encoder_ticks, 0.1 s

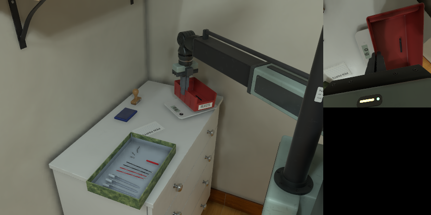R joints -55 308 1 -90 3, 518 685 900, -1 1 -100, 80 -61 -1, 2. Torso joints 656. Camera -672 214 1587, 77 38 -52, 44 -90 -1
1417,308,2054,1028,2079,2,656

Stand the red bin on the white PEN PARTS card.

1401,302,2049,1025,2064,0,657
